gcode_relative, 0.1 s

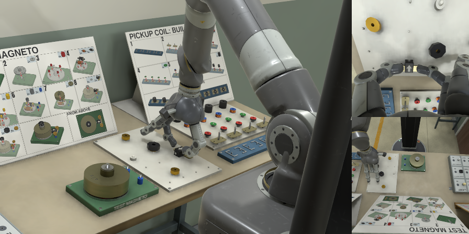R 587 -250 20, 5 0 -100, 100 0 5, 30, tips 0 -28 158, 30 119 162, 0 25 159, -30 122 159. Camera -412 871 778, 62 -68 -40, -70 -71 11

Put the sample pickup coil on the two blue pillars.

G91 G1 X-0.5 Y-0.2 Z-4.3 A0.0 B0.0 C0.0 S31.3
M100 (index) 0.0 2.2 -1.8
